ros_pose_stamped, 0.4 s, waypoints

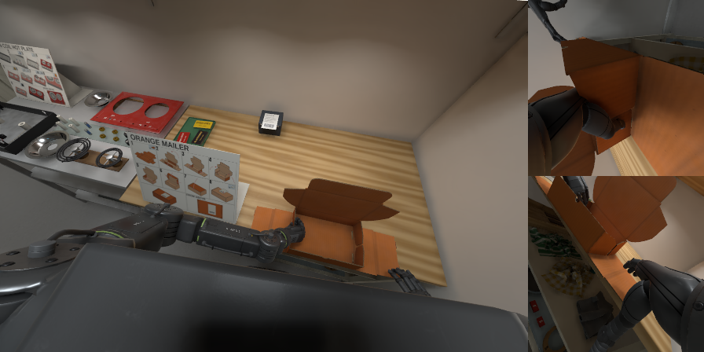R 157 -416 888, 27 9 -96, 90 33 28, 81, tips 13 -31 89, 18 110 90, 3 110 91, -11 111 88, -26 105 69. L 335 -76 887, 78 0 -62, 13 98 17, 0, tips 13 -33 103, 18 -43 105, 3 -41 103, -11 -38 102, -23 -40 92. Base. Head 8 58. Camera 118 9 1566, 53 8 -85, 14 -99 0
right_pose: {position: {x: 0.1569, y: -0.4163, z: 0.8876}, orientation: {x: 0.566, y: 0.812, z: 0.116, w: 0.085}}
right_gripper: {position: 0.0806}
right_thumb: {thumb_x: 0.0128, thumb_y: -0.0310, thumb_z: 0.0891}
right_index: {index_x: 0.0178, index_y: 0.1104, index_z: 0.0896}
right_middle: {middle_x: 0.0032, middle_y: 0.1105, middle_z: 0.0911}
right_ring: {ring_x: -0.0105, ring_y: 0.1106, ring_z: 0.0878}
right_little: {little_x: -0.0260, little_y: 0.1055, little_z: 0.0695}
left_pose: {position: {x: 0.3347, y: -0.0758, z: 0.8872}, orientation: {x: 0.095, y: 0.895, z: 0.049, w: 0.432}}
left_gripper: {position: 0.0000}
left_thumb: {thumb_x: 0.0134, thumb_y: -0.0332, thumb_z: 0.1031}
left_index: {index_x: 0.0176, index_y: -0.0430, index_z: 0.1055}
left_middle: {middle_x: 0.0029, middle_y: -0.0407, middle_z: 0.1034}
left_ring: {ring_x: -0.0108, ring_y: -0.0379, ring_z: 0.1018}
left_little: {little_x: -0.0228, little_y: -0.0398, little_z: 0.0922}
base: {forward: 0.0000, left: 0.0000, turn_left: 0.000}
head: {pan: 0.143, tilt: 1.011}

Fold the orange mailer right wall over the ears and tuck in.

right_pose: {position: {x: 0.1433, y: -0.3814, z: 0.7993}, orientation: {x: 0.631, y: 0.738, z: 0.182, w: 0.155}}
right_gripper: {position: 0.0801}
right_thumb: {thumb_x: 0.0128, thumb_y: -0.0305, thumb_z: 0.0897}
right_index: {index_x: 0.0177, index_y: 0.1103, index_z: 0.0897}
right_ring: {ring_x: -0.0106, ring_y: 0.1107, ring_z: 0.0877}
right_little: {little_x: -0.0262, little_y: 0.1054, little_z: 0.0700}
left_pose: {position: {x: 0.3334, y: -0.0734, z: 0.8801}, orientation: {x: 0.095, y: 0.893, z: 0.052, w: 0.436}}
left_gripper: {position: 0.0006}
left_thumb: {thumb_x: 0.0197, thumb_y: -0.0717, thumb_z: 0.0747}
left_index: {index_x: 0.0147, index_y: -0.0167, index_z: 0.0894}
left_middle: {middle_x: 0.0044, middle_y: -0.0325, middle_z: 0.0981}
left_ring: {ring_x: -0.0088, ring_y: -0.0324, ring_z: 0.0984}
left_little: {little_x: -0.0231, little_y: -0.0401, little_z: 0.0921}
base: {forward: -0.0001, left: -0.0001, turn_left: 0.000}
